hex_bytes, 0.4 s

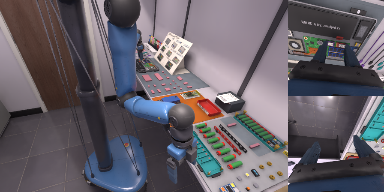R 155 513 270, 16 97 -20, 78 0 63, 94. L -16 534 1384, 17 98 6, -32 0 95, 47. Base. Camera 602, 2 59 81, 100 -3 0

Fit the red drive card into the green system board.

80080080080080080000092369963F7F15DF7FE000800800800
